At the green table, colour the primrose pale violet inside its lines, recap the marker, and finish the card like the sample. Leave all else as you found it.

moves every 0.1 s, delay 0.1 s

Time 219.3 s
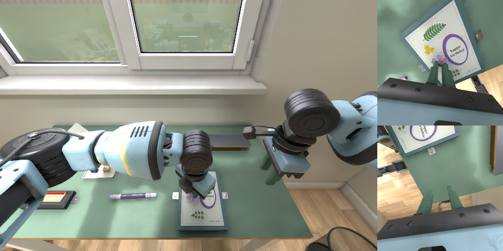C540 R557593304500600500509500600036e625550270 L505618301500600500571500430011e428561294

hold
L499505499
L497510498
L497511499
L499507500
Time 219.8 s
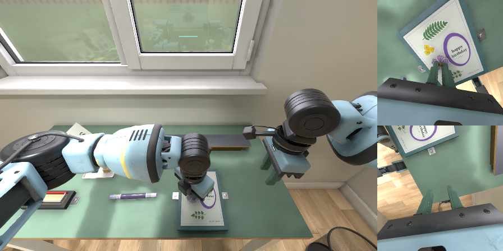C540 R557593304500600500509500600036e625550270 L504621301500600500571500430011e427562294

L500504500
L500502500500501500504
hold
L500499500500500500500
L500496500
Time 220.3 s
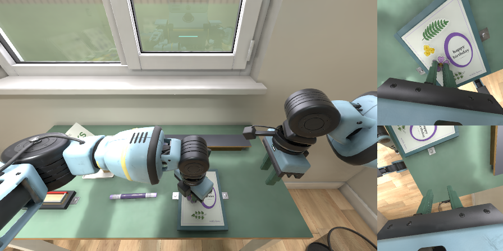C540 R557593304500600500509500600036e625550270 L504623301500600500571500429015e427563294

L500492500e500493501
Le501493501
L501499500
hold
L500501500
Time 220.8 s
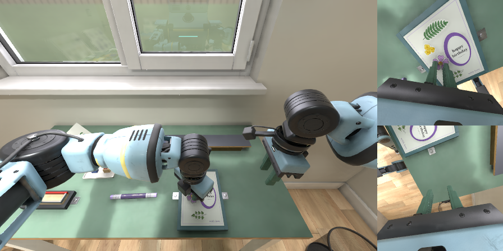C540 R557594304500600500509500600036e625550270 L504621301500600500571500430015e427562294

L499500500500500500496
hold
L500500500500500500497
hold
L501500500500500500497
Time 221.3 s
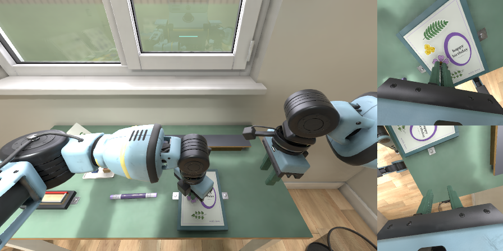C540 R557594304500600500509500600036e625550270 L504621301500600500571500430005e427562294

hold
L500501500
L499504500
L499506500
L500504500
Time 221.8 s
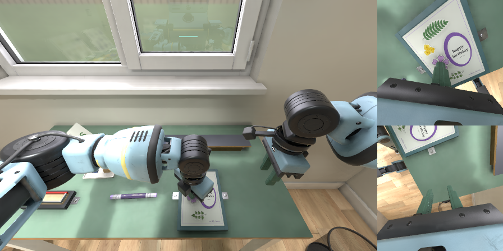C540 R557594304500600500509500600036e625550270 L504622301500600500571500430000e427562294

hold
hold
L500490500
L498475500
L490460501
L479456500500500500536
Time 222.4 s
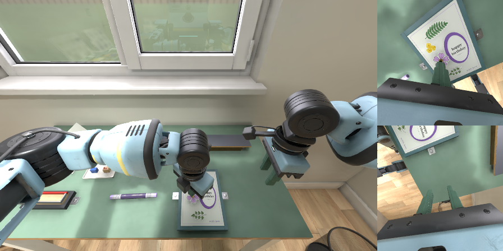C540 R557594304500600500509500600036e625550270 L503615301500600500571500430000e426560294

L464466501e466479495
L452478501
L446485502
L446488502
L446488502
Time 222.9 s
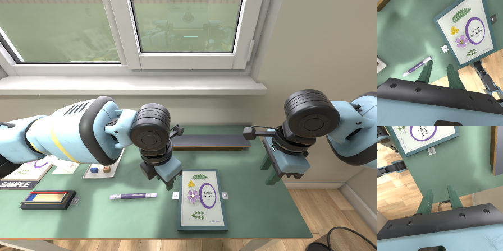C540 R557594304500600500509500600036e625550270 L480600302501600500571500430036e407551290

L446489501
L449489501e460492473
L454491501e465492473
L468494501
L483497501
